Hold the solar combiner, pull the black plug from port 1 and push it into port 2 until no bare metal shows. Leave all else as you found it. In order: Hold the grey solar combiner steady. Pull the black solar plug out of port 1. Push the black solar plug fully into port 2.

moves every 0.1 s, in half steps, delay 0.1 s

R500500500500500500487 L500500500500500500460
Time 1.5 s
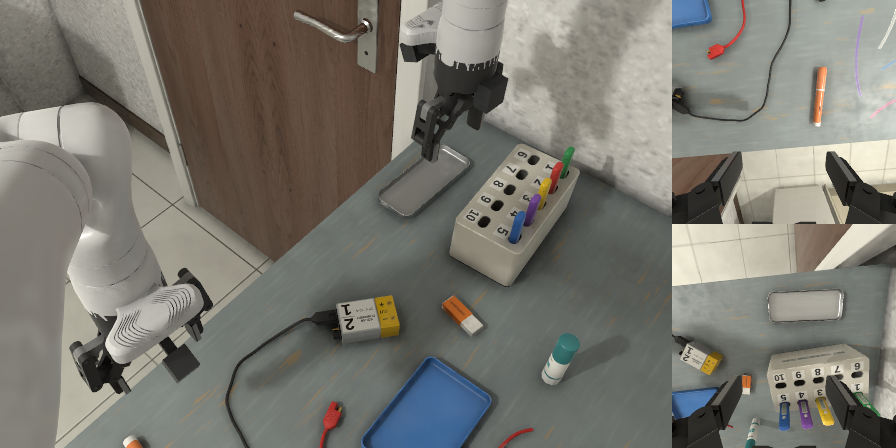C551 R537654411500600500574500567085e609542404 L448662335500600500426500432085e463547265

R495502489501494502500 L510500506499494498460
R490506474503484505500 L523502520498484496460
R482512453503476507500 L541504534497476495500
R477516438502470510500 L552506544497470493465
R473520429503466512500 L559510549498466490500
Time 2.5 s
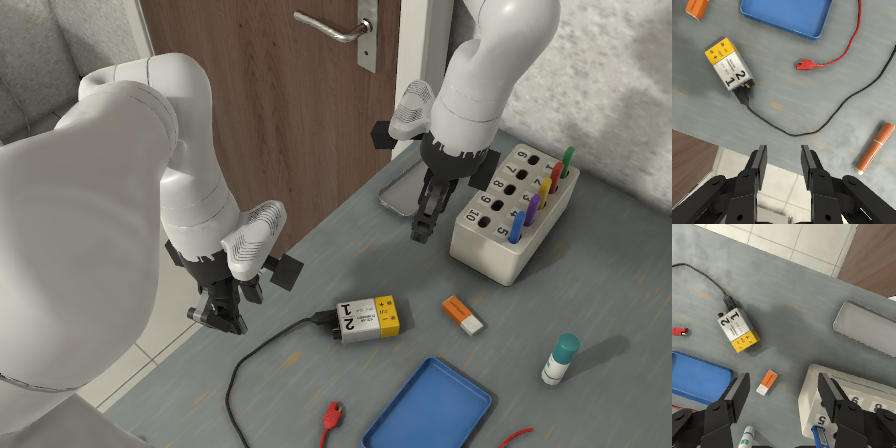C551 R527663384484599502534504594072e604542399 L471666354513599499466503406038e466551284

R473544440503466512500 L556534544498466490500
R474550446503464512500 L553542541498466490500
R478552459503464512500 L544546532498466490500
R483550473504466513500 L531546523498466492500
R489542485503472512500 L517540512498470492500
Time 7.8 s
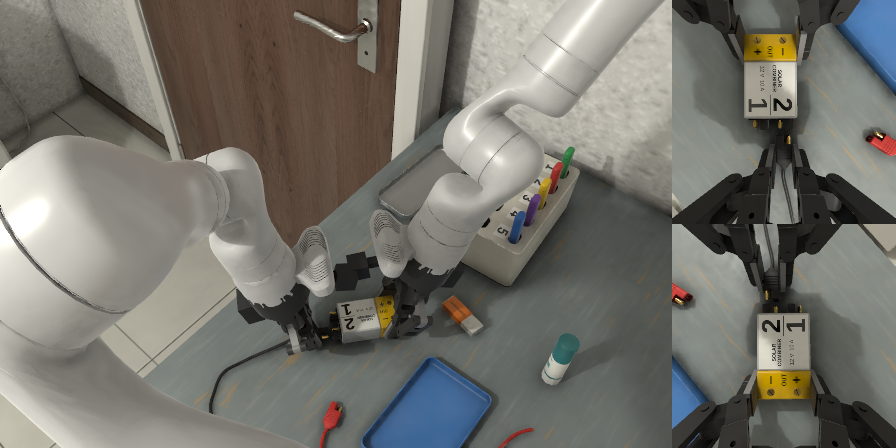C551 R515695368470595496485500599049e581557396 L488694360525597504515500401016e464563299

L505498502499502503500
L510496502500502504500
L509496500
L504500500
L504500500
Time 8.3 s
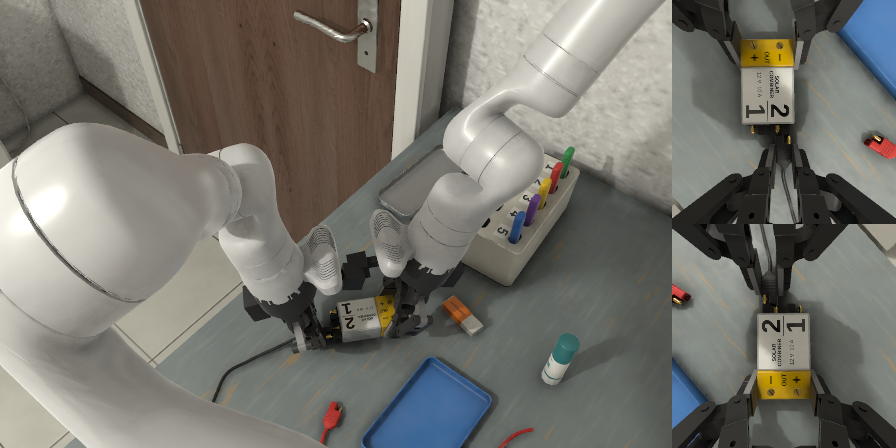C551 R515695368470595496486500599049e581557395 L489694360524597503514500401016e466562300

L505498502
R496500500499500503500 L512498503
R493498499 L521500503
R487494495500500504500e497496488 L529500504499502498500
R477490493499500507500e498496486 L533500504500502496500
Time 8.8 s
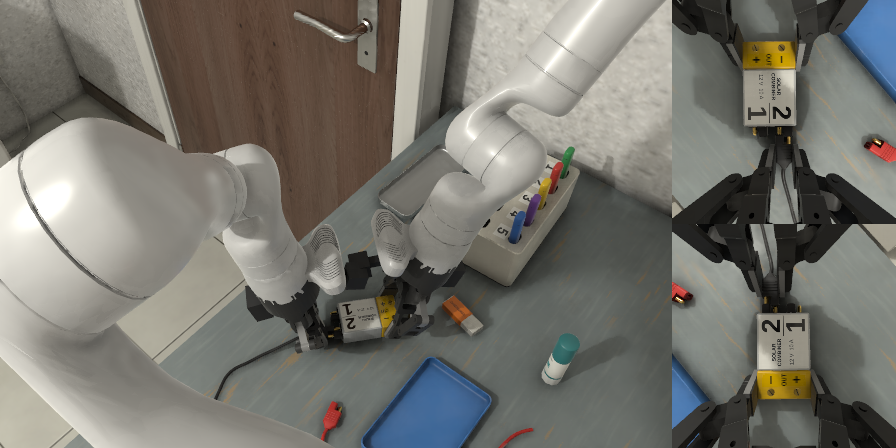C551 R515695368470595496485500599049e582557396 L490693360523597504515500401016e467562300

R473488491e498496490 L534500502499496494500
R471486490e498498492 L537500502499494494500
R469486490499500507500e498498492 L538500506501510493500
R467484491e498498490 L537500509501522493500
R466484490498498510500 L540500505501508493500
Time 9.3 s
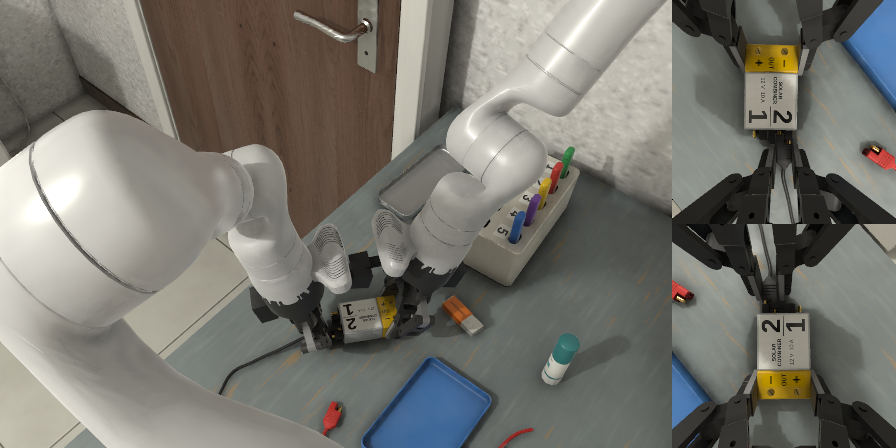C551 R516694368469595496486500599049e582556395 L491693360523597504516500401016e468561301

R464484490 L543502502501490493500
R464482490 L540502505499500494500
R464482489 L539502508499516494500
R464482489
R466484490 L541502503501502493500
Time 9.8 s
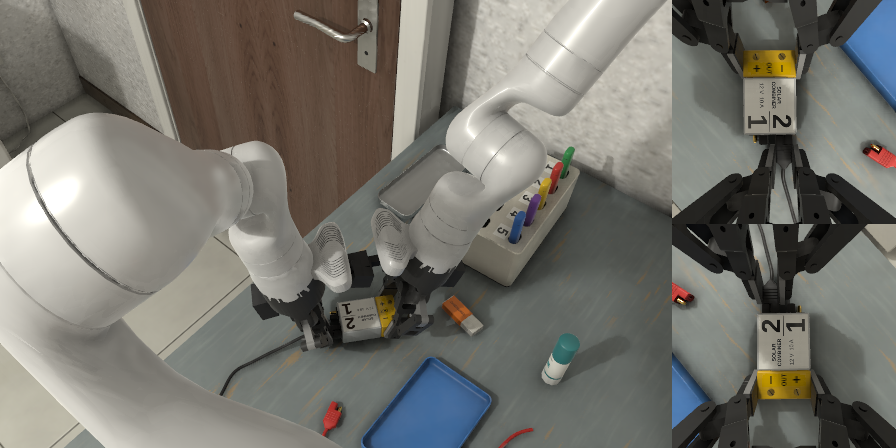C551 R515694368469595495486500599049e582556395 L492693361523597503514500401016e467562301

R474488492499498507500 L529502504500500496500
R485494496500500504500 L514502502501502497500
R496500500501500502500 L503504501502500499500
R503504501502500499500 L493502499
R501502502 L494502501500500500500
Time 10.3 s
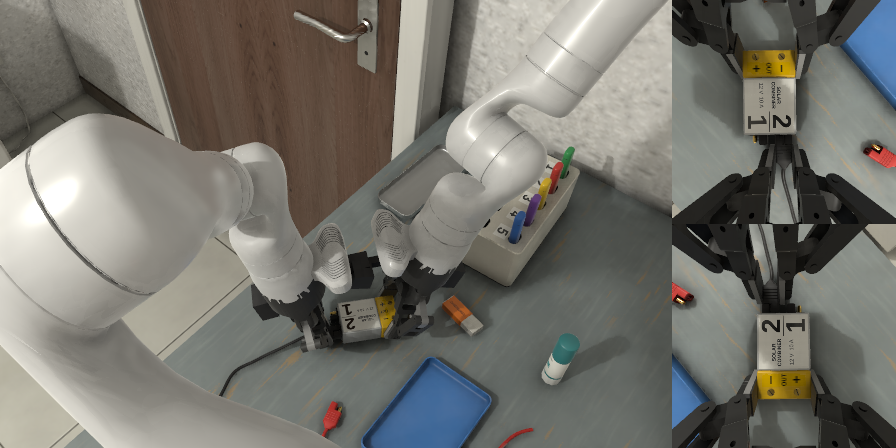C551 R515695368469595496486500599049e582556394 L492693360523597504515500401016e467561301

R500502500500500500500 L498500501
L500500500
hold
hold
R500500500500500500523 L500500500500500500518
hold
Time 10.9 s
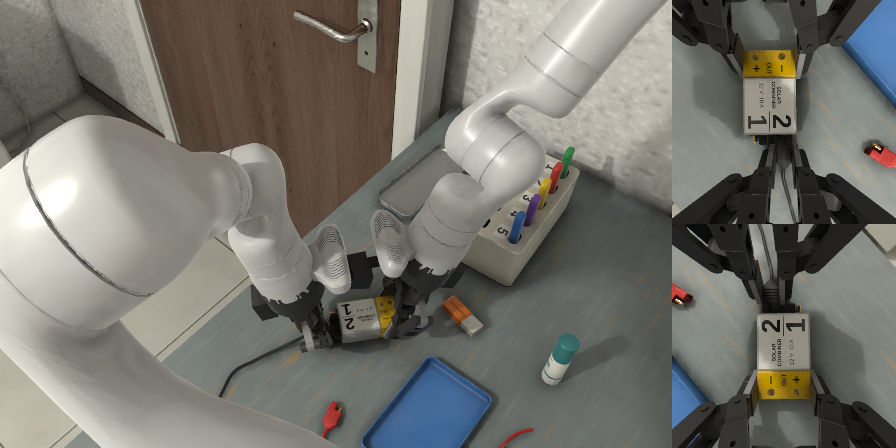C551 R515695368469595496486500599049e581556394 L492693360523597504515500401016e467562301

hold
R500496500 L498496501
R505478502 L496480500
R512458503500500500513 L490458498500500500540
R520436504 L483434497500500500540
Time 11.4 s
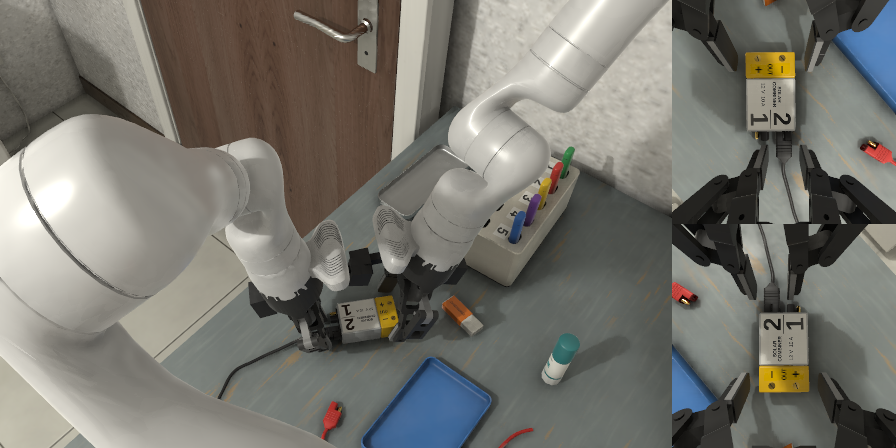C551 R516691368469595496486500599076e583555395 L491690360523597504515500401038e467561300

R523422502500500500500 L479420497500500500539
R521422503 L478422500
R521438501 L484438499
R514456502 L488456497
R507472501 L493472499
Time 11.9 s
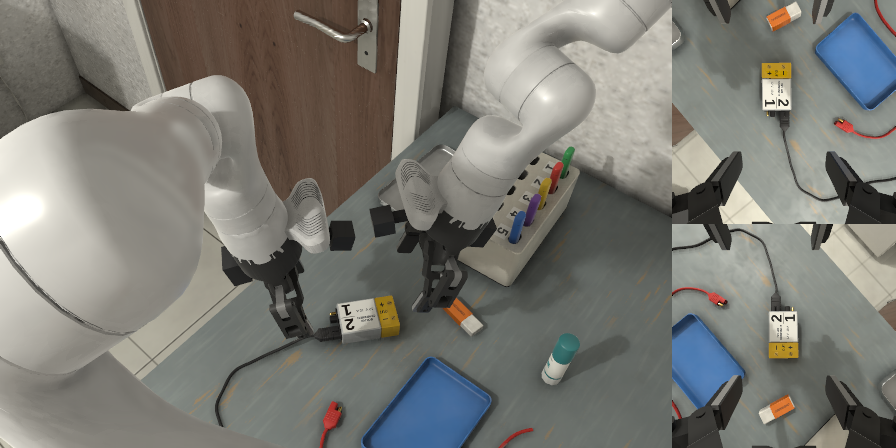C551 R522673369469595496486499599085e598545398 L486671360523597504515501401085e470552290

R503486501 L497488499
hold
hold
hold
L500500500
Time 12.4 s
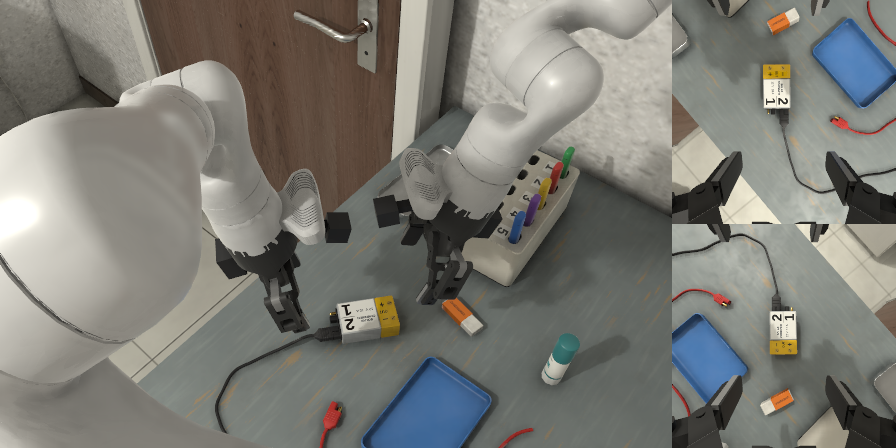C551 R523670369469595496486500599085e601544399 L485669359523597504515500401085e470551289

hold
hold
hold
hold
hold
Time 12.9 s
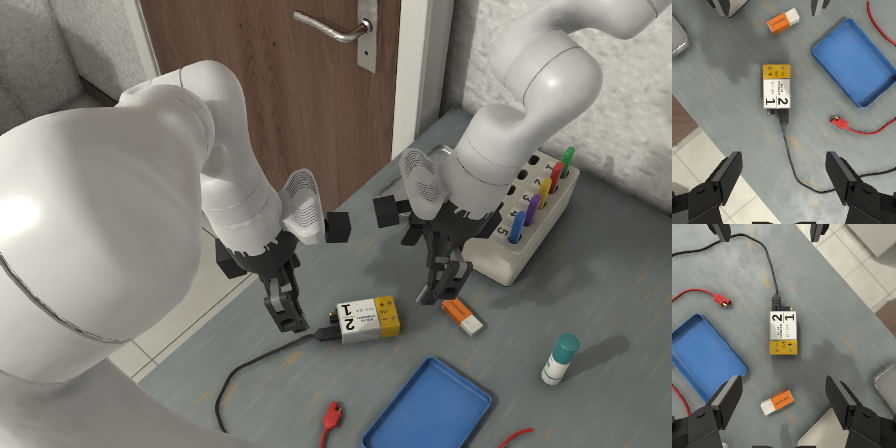C551 R522670369469595496486500599085e601544399 L485669359523597504515500401085e470551289

done
